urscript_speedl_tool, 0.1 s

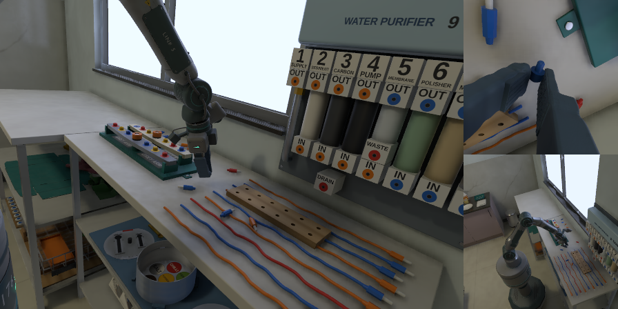R -32 314 732, 22 94 27, 1 -28 96, 14. Base. Camera 1197, 5 33 94, 99 -15 0

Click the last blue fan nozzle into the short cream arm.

speedl(in_tool([-0.025, 0.014, 0.021, 0.25, -0.33, 1.12]), a=5)
rq_move(229)
set_base([0.000, 0.000, 0.00])
